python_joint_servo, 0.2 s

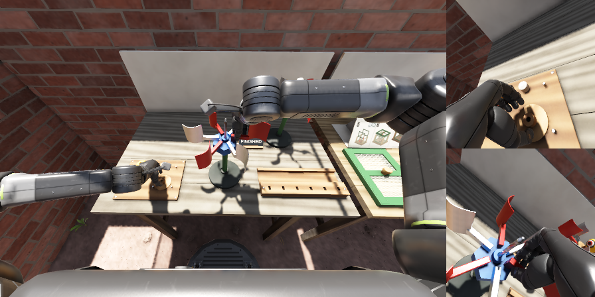R joints 101 31 -92 121 62 -85 89, 427 -44 266, 1 2 -100, 100 6 1, 6, tips 16 34 124, 20 55 126, 4 54 124, -12 50 122, -27 50 109. L joints 77 67 -112 129 23 -67 105, 379 271 54, 3 -9 -100, -94 -33 0, 46, tips 15 -16 124, 21 -77 125, 4 -77 126, -12 -78 122, -28 -80 109. Torso joints 380. Base. Head 0 50. Camera 69 2 617, 64 0 -77, 0 -100 0
right.servo_j([1.757, 0.538, -1.602, 2.105, 1.079, -1.489, 1.547])
right.gripper.move(0.006)
right.move_thumb(0.016, 0.034, 0.124)
right.move_index(0.020, 0.055, 0.126)
right.move_middle(0.004, 0.054, 0.124)
right.move_ring(-0.012, 0.050, 0.122)
right.move_little(-0.027, 0.050, 0.109)
left.servo_j([1.345, 1.165, -1.953, 2.249, 0.397, -1.171, 1.841])
left.gripper.move(0.046)
left.move_thumb(0.015, -0.016, 0.124)
left.move_index(0.021, -0.077, 0.125)
left.move_middle(0.004, -0.077, 0.126)
left.move_ring(-0.012, -0.078, 0.122)
left.move_little(-0.028, -0.080, 0.109)
torso.move(0.380)
base.move(0.000, 0.000, 0.000)
head.move(0.000, 0.871)

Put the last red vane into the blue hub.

right.servo_j([1.745, 0.537, -1.610, 2.108, 1.062, -1.485, 1.552])
right.gripper.move(0.000)
right.move_thumb(0.014, 0.068, 0.108)
right.move_index(0.020, 0.034, 0.116)
right.move_middle(0.004, 0.047, 0.121)
right.move_ring(-0.011, 0.045, 0.119)
left.move_index(0.021, -0.078, 0.125)
left.move_middle(0.003, -0.077, 0.125)
